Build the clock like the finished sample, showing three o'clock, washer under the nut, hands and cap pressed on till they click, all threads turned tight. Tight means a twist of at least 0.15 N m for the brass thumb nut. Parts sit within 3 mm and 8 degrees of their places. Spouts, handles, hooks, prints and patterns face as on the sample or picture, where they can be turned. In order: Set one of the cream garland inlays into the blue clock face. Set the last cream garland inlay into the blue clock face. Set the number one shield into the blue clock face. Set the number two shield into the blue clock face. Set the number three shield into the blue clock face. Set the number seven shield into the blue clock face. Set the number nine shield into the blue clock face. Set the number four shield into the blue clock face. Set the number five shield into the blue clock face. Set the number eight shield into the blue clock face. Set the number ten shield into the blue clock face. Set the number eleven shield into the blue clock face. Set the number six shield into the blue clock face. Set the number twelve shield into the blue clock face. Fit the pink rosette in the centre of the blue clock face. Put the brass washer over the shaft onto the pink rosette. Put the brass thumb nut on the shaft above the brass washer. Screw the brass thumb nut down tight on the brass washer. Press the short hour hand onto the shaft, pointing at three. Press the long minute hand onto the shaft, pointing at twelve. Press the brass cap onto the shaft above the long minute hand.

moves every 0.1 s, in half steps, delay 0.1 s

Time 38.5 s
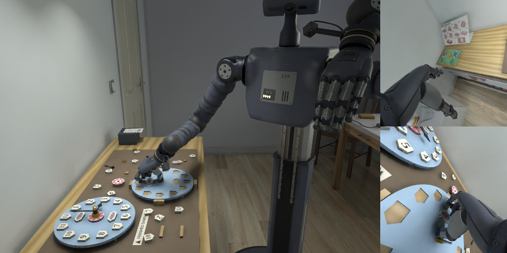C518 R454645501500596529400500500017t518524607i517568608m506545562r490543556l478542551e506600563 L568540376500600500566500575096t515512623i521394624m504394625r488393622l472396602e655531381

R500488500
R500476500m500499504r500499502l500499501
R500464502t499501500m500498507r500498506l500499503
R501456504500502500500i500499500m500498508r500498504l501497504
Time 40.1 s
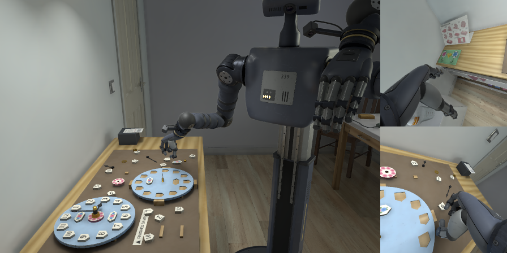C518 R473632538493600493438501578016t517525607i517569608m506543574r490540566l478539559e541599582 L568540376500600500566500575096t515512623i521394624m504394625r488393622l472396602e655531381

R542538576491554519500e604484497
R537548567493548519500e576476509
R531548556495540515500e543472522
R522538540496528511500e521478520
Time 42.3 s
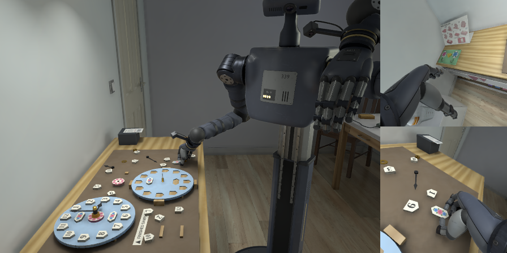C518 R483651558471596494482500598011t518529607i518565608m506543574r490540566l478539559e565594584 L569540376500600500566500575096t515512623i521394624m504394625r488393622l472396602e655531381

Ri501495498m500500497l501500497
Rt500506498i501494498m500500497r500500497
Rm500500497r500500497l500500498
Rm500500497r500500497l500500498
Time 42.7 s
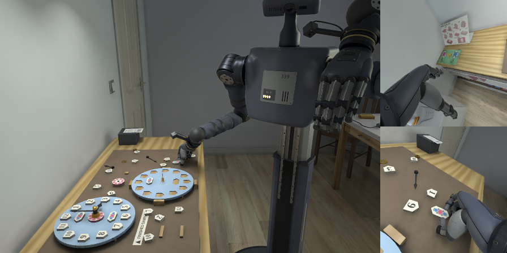C518 R483651558471596494482500598010t518529606i518564607m506544571r490540563l479540556e565594584 L569540376500600500566500575096t515512623i521394624m504394625r488393622l472396602e655531381

R500500502m500500497r500500497l500500498
R500494502
R500488498500498500500m500500497r500501497l500501498e496494510
R500476486500490500500e493490515
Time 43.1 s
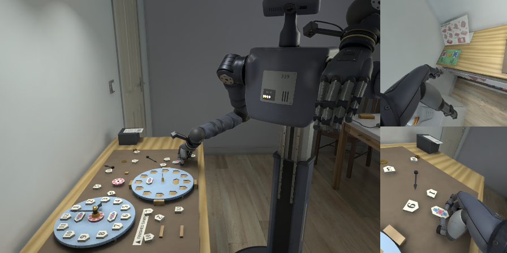C518 R483651558471596494482500598010t517529606i518564608m506544567r490540560l479540554e565594584 L568540376500600500566500575096t515512623i521394624m504394625r488393622l472396602e655531381

R499466469500478500500i501493497m500500497l500501498e491486519
R499464447500460500500e483480526
R498468429500446502500m500501498r499501499l500501499e472478532
R498478418500438502500e462478534
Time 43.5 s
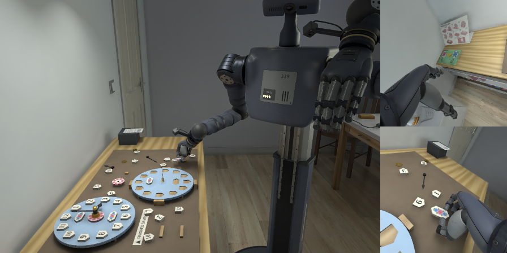C518 R483644552473596490466500594010t517529606i518564608m506544564r490541557l478541552e563591588 L568540376500600500566500575096t515512623i521394624m504394625r488393622l472396602e655530381

R497486410500434500500e450480530
R495494408500432500500m500501500r500502499e441482526
R495498408498430500500e431484523
R497502408498430500500e424486518
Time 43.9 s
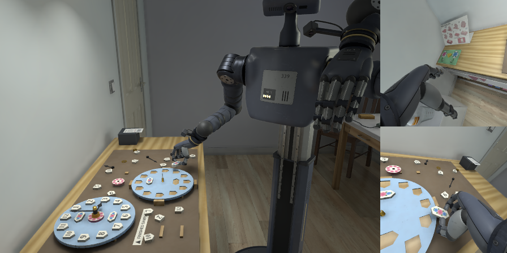C518 R483641532480596479426499567010t517529606i518564608m506545563r490542556l478542551e552587595 L568540376500600500566500575096t515512623i521394624m504394625r488393622l472396602e655530381

R497504408498432500500e417488510
R496508416500438500500e416490502
R494508426500444500500
R495506446498458500500
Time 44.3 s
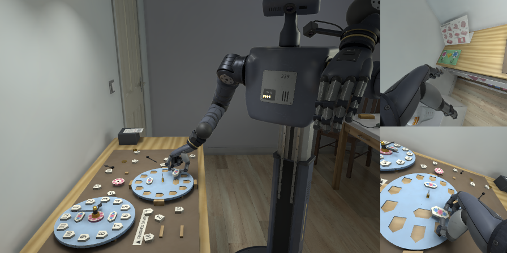C518 R482642515491596472404500529011t517529606i518564608m506545563r490543556l478542551e535585597 L569540376500600500566500575096t515512623i521394624m504394625r488393622l472396602e655530381

R498504465498474500500
hold
R499500496
hold
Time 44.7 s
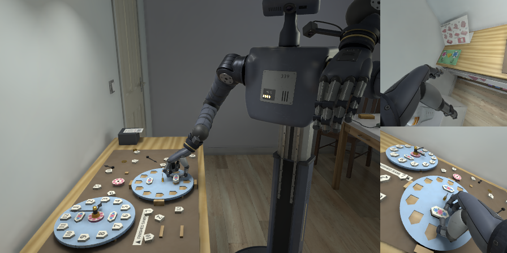C518 R482643504499596471400500502011t517529606i518564608m506545563r490543556l478542551e527584596 L568540376500600500566500575096t515512623i521394624m504394625r488393622l472396602e655530381

hold
hold
R498504500500498500500
R498508500
R500508500
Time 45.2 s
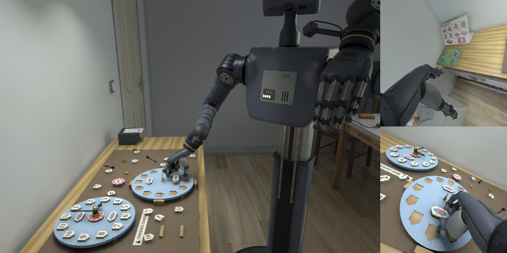C518 R482643504499596471400500502011t517529606i518564608m506545563r490543556l478542551e527584596 L568540376500600500566500575096t515512623i521394624m504394625r487393622l472396602e655530381

R500508500
R500508500
R500506500
hold
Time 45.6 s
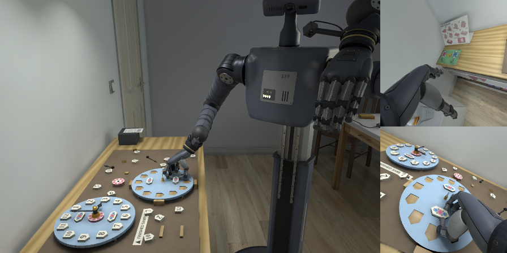C518 R482645504499596470400500501011t517529606i518564608m506545563r490543556l478542551e527584596 L568540376500600500566500575096t515512623i521394624m504394625r488393622l472396602e655530381

hold
R500502500t500504499i501494498
Rt500501499i500498499
Rt500499500i500501500
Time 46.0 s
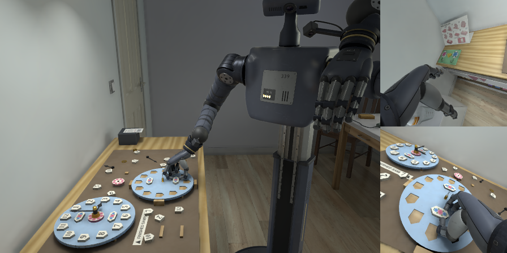C518 R482646504499596470400500501011t517529606i518564608m506545563r490543556l478542551e527585595 L568540376500600500566500575096t515512623i521394624m504394625r488393622l472396602e655530381

Rt500498500i500502500
Rt500496500i500504500
hold
hold
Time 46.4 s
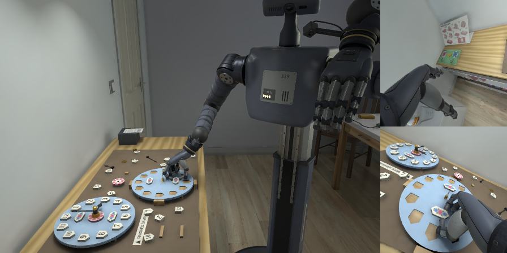C518 R482646504499596470400500501013t517528606i517566608m506545563r490543556l478542551e527585595 L568540376500600500566500575096t515512623i521394624m504394625r487393622l472396602e655530381

R500496500m500499504r500499502l500499501
R500490502m500499506r500496504l500500503
R498482512500506500500m500500506r500499505l500499504
R496476526500516500500t499498500i499502500m500500506r500499503
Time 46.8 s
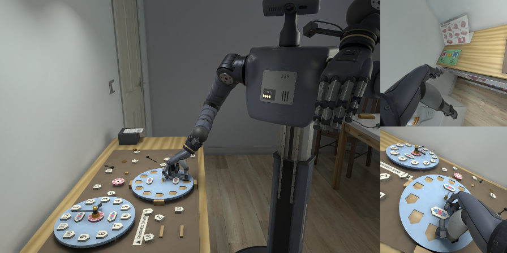C518 R482645504499596470400500502016t517525606i517569608m506544566r490542558l478541552e527584596 L568540376500600500566500575096t515512623i521394624m504394625r488393622l472396602e655530381

R490476547500530500500m500499505r500500502l501498504e528488517
R487480567500542500500m500499504r500500502e542490517
R482486582500552500500r500500502l501499503e557496514
R480492592500558500500m500500501r500500502e564500507
